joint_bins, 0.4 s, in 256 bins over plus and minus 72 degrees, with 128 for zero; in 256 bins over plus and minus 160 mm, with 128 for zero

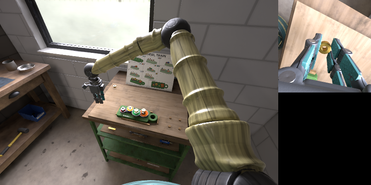R joints 114 27 49 93 113 61 -1, 805 -114 88, 1 0 -100, 80 -60 1, 22. Torso joints 677. Base. Head -29 40. Camera 125 -42 675, 67 -38 -64, -49 -87 0

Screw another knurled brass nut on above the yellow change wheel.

130 139 135 138 121 136 60 0 128 128 128 128 128 128
